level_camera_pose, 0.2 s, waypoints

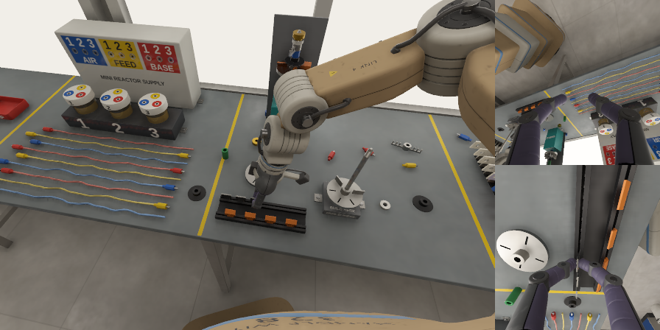R 23 530 306, -18 98 3, -17 0 -99, 0, tips 0 -8 147, 0 8 148. L -376 297 158, 14 97 22, -86 0 52, 33, tips 0 25 146, 0 -25 147. Base. Head -14 52. Camera 566, 0 79 61, 100 0 0
R506632327482598503483500401000t500500500i500500500 L406574289514597522414500552033t500500500i500500500 B500500500 E500500

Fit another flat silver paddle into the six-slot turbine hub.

R506629327482598503483500401000t500504498i500492496 L406574289514596523415500552033 B500501500 E500499
